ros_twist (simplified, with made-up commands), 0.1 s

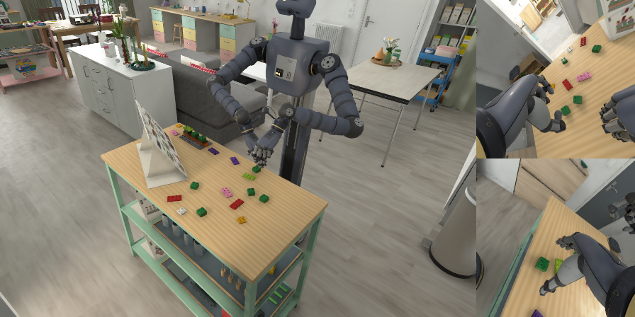R 458 122 75, -1 0 -100, 15 99 0, 96, tips 15 -12 123, 21 106 124, 4 106 125, -13 107 122, -28 104 102. L 560 236 183, 0 0 -100, -100 8 0, 25, tips 16 -19 106, 16 -75 107, 7 -43 74, -10 -40 66, -22 -39 60. Base. Camera 1388 850 893, -61 -55 -57, -69 73 3

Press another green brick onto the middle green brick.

right_twist: {linear: {x: -0.006, y: 0.013, z: -0.031}, angular: {x: 0.00, y: -0.03, z: 0.03}}
right_gripper: {position: 0.096}
right_thumb: {thumb_x: 0.000, thumb_y: 0.000, thumb_z: 0.000}
right_index: {index_x: 0.000, index_y: 0.000, index_z: 0.000}
right_middle: {middle_x: 0.000, middle_y: 0.000, middle_z: 0.000}
right_ring: {ring_x: 0.000, ring_y: 0.000, ring_z: 0.000}
right_little: {little_x: 0.000, little_y: 0.000, little_z: 0.000}
left_twist: {linear: {x: 0.000, y: 0.000, z: 0.000}, angular: {x: 0.00, y: 0.00, z: 0.00}}
left_gripper: {position: 0.025}
left_thumb: {thumb_x: 0.000, thumb_y: 0.000, thumb_z: 0.000}
left_index: {index_x: 0.000, index_y: 0.000, index_z: 0.000}
left_middle: {middle_x: 0.000, middle_y: 0.000, middle_z: 0.000}
left_ring: {ring_x: 0.000, ring_y: 0.000, ring_z: 0.000}
left_little: {little_x: 0.000, little_y: 0.000, little_z: 0.000}
cmd_vel: {linear: {x: 0.000, y: 0.000}, angular: {z: 0.00}}
